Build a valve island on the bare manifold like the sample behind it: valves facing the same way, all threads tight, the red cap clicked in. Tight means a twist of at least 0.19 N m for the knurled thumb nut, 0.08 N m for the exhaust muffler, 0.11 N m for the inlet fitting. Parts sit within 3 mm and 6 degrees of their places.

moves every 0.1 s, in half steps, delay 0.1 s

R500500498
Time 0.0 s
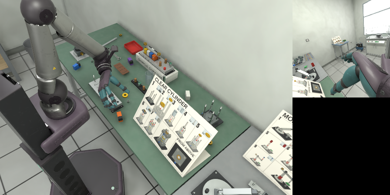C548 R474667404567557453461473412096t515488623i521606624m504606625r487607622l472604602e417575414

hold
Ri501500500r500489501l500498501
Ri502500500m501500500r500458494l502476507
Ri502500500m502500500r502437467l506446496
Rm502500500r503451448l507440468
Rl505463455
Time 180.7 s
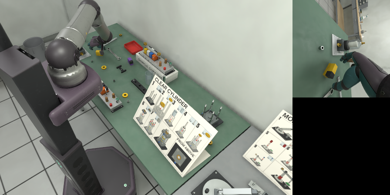C548 R410732582505583555401499512078t515500624i524593625m507594625r490540566l478539559e432618499

hold
R502508498t500502500i500498500m500497500
R502520498t500505500i500495500m500494500
R502534498
R500542498t500504500i500495500m500495500
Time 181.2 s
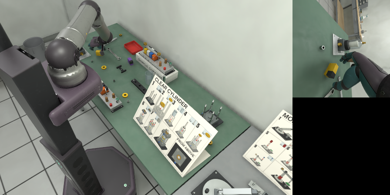C548 R411735582505583555401499512069t515504624i524589625m507589625r490540566l478539559e432621499

R500540496t500504500i500495500m500495500
R500532496t500504500i500495500m500495500
Rt500504500i500495500m500495500
Rt500504500i500495500m500495500
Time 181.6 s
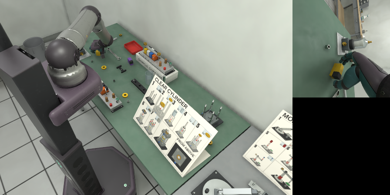C548 R410740582505583555401499512059t515508624i524583625m507583625r490540566l478539559e432627499

Rt500504500i500495500m500495500
Rt500504500i500495500m500495500
Rt500504500i500495500m500495500
Rt500504500i500495500m500495500
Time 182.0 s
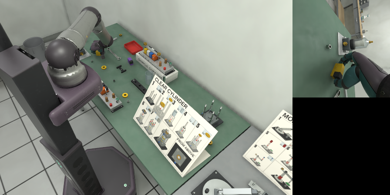C548 R410741582505583555401499512049t515513624i524577625m507577625r490540566l478539559e432627498

Rt500499500i500495500m499500500
Rt501507499i500497499m500498499r500500499
Rt501516498i499495499m500495499r500500497l501501498
Rt502523496i499492498m500491498l501501497
Rt501520497r500500497
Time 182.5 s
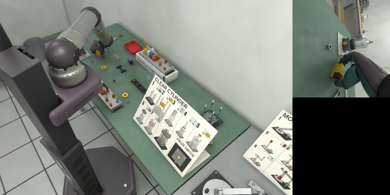C548 R410741582505583555401499512045t515515624i524575625m507575625r490540564l479539558e432627498

Rt501521496i499488498m499489497r500500497l501500498
R500490498r500500497l501500498
R500474496i499489498r500500497l500500498
R501442494502498500500
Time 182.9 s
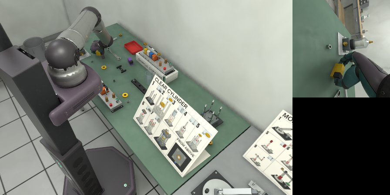C548 R410740582505583555401499512044t515515624i524575625m506575625r490540561l479539555e432627498

R502408486500496500500r500501497l500500498
R506380461498490500500
R511366430496482500500
R516364390494472499500r500501498l500501499e523336469
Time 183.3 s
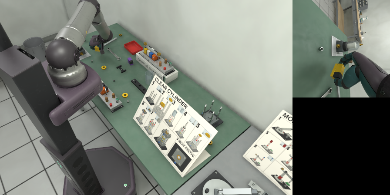C548 R411725578503583555400499508044t515515624i524575625m506575625r490541558l479539553e433609498

R520370355494462499500
R524398328494454499500
R524430316494450501500r499501499l500501499
R526464310494448501500
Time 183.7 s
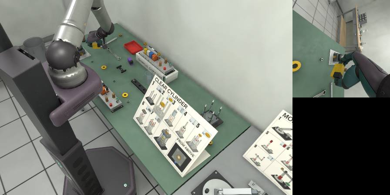C548 R413709558494584554401500490044t515515624i524575625m506575625r490542556l478541552e437590493

R528484310496448502500
R528492310498448502500
R526496310500448504500
R524500314502450504500
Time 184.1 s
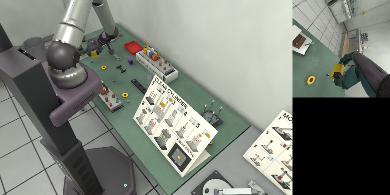C548 R417706530480585549407499464044t515515624i524575625m506575625r490542556l478541551e441579488

R523508324502452504500
R520524353502460504500
R516546386502470504500
R510576426502480502500
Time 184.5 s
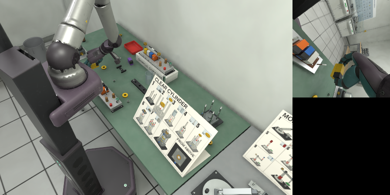C548 R420708502466583544419499441044t515515624i524575625m506575625r490542556l478541551e448578485

R505598457
R502606480
R501600490
R499576494
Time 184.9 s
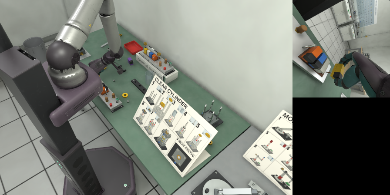C548 R421724498464583543422498437044t515515624i524575625m506575625r490542556l478541551e452592490

R502548496500500500500
R500524496
hold
hold
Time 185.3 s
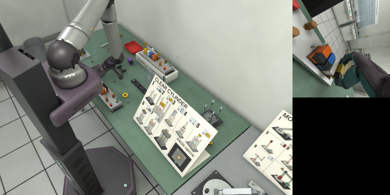C548 R421730497464583543422498437044t515515624i524575625m506575625r490542556l478541551e453598492

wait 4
R502500498
R502502498500500502500
R502504498
R502504498
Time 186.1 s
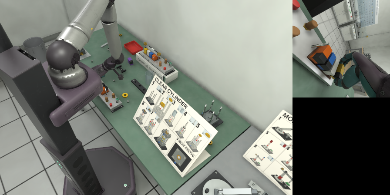C548 R421731497464583543422498437044t515515624i524575625m506575625r490542556l478541551e453599492

R500506498
R500506498
R500506498
R500506498
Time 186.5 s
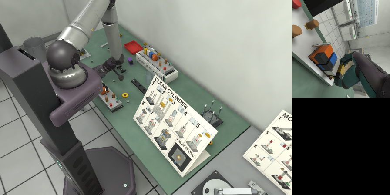C548 R421732497463583543422498437044t515515624i524575625m506575625r490542556l478541551e453600492

R502508498
R502510496
R502510496
R500508496
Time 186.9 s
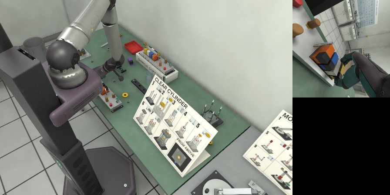C548 R421733497463583543422498437044t515515624i524575625m506575625r490542556l478541551e454602492

R500504498
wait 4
Rt500511499i499495499m500495499
R500498498t501500500i500499500m500499500
Rt500498500i500502500m500502500
R500494498t500496500i500504500m500504500
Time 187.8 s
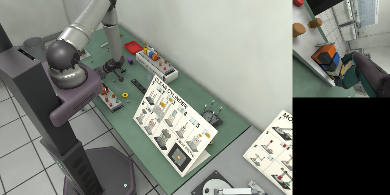C548 R421734497463583543422498437047t514513624i524575625m506576625r490542556l478541551e454602492

R500490498t500493500i500510500m500510500r500499502l500499501
R500478498r500498506l501497503
R500454498t501498500i500505500m500505500r500499505l501498505
R502428498e496432482
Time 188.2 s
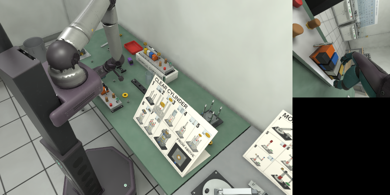C548 R421731498463583543422498437063t514507624i524585625m506585625r490540561l479539554e453600492

R502404496r500500502
R502388496r500500502l500500502
R500380496r500500502
R500376498r500500502l500500502
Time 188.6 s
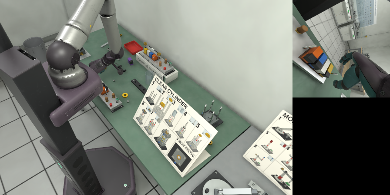C548 R421718497463583543422498437062t515508624i524585625m506585625r490541563l478539557e452589489

R500382498r500500502l501500502
R500392498r500500502
R500416496
R500444496
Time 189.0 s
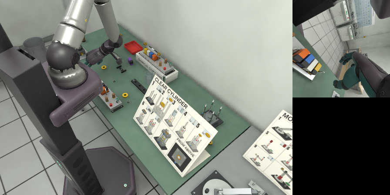C548 R421700498464583543422498437062t515508624i524585625m506585625r490541565l479539559e447572482

R500470496
R500486498
R500494498
hold
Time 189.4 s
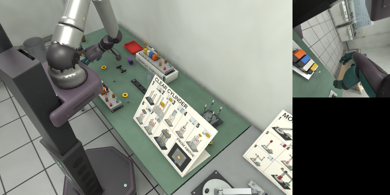C548 R421695497463583543422498437062t515508624i524585625m506585625r490541566l479539559e445566478

hold
hold
B501505500
B503513500
B506523500
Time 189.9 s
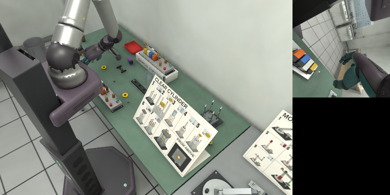C548 R420695498463582543422498437062t515508624i524585625m506585625r490541566l479539559e445566478

B508532500
B510540499
B512548499
B514554500
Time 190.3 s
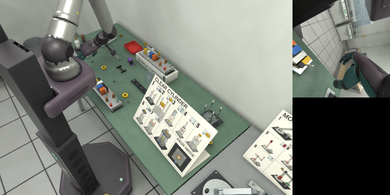C548 R411695510463583543422498437062t515508624i524585625m506585625r490541566l479539559e437566488

B515559500
B516563500
B516566499
B517567499
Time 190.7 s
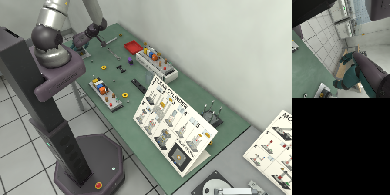C548 R392695533463583543422498437062t515508624i524585625m506585625r490541566l479539559e416566514

B517567499
B517566500
B516563500
B515558500
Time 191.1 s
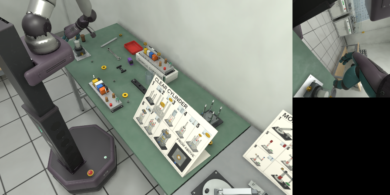C548 R374695556463583543422498438062t515508624i524585625m506585625r490541566l479539559e399566536

B513553499
B512547499
B510540500
B508531500
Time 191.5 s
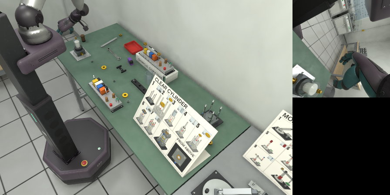C548 R362695570464583543422498438062t515508624i524585625m506585625r490541566l479539559e388566549

B505522500
B503513500
hold
hold
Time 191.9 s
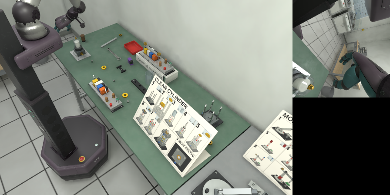C548 R357695577463583543422498438062t515508624i524585625m506585625r490541566l479539559e381566557

hold
hold
hold
R504498502498502500500
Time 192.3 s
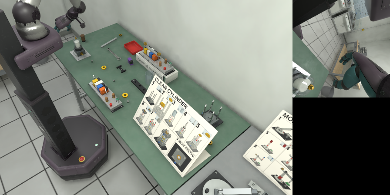C548 R357695577463583543422498438062t515508624i524585625m506585625r490541566l479539559e381566557

R515498506494508501500
R541498524484520504500
R567500543474534505500
R598508568462550506500
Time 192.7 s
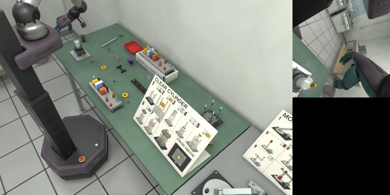C548 R361695580466585540417493445062t515508624i524585625m506585625r490541566l479539559e383567558

R622520585454564505500
R637538596450576503500
R646554601450582501500
R648566601452586499500
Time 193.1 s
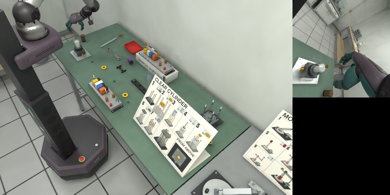C548 R382700594477593528404481481062t515508624i524585625m506585625r490541566l479539559e389578563

R650572602455588495500
R650574602459590490500
R648576603462588486500
R635576596466584486500
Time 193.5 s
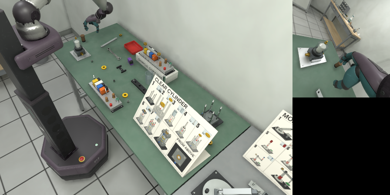C548 R405712609489599512406486531062t515508624i524585625m506585625r490541566l479539559e396594567

R620578585472574485500
R592578564480558486500
R563578543489540489500
R535578522
